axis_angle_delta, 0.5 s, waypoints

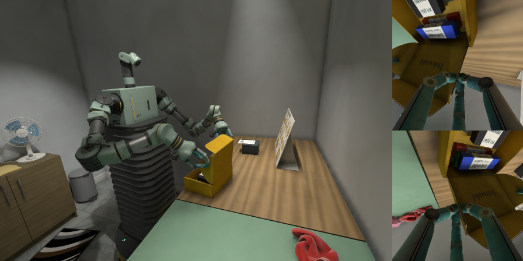R 601 -140 183, 58 42 -70, 18 76 62, 0, tips 0 -6 147, 8 6 145, -8 0 145. L 614 107 184, 53 -48 -70, -10 78 -62, 0, tips 0 8 146, 8 -4 145, -7 1 145. Base. Camera 965 -792 561, -50 82 -28, 86 50 -7

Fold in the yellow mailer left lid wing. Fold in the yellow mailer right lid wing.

right position: -3.0 2.4 -1.8; rotation: 0.05 -0.81 -0.58 13.5; gripper: 2.0; thumb: 0.0 2.3 -1.5; index: -2.3 -1.6 -1.8; middle: 2.6 -1.0 -1.9
left position: -3.1 -2.1 -1.9; rotation: -0.16 -0.80 0.58 13.4; gripper: 1.8; thumb: 0.0 -2.1 -1.3; index: -2.3 1.4 -1.8; middle: 2.7 0.9 -1.9
base: 0.0 0.0 0.0
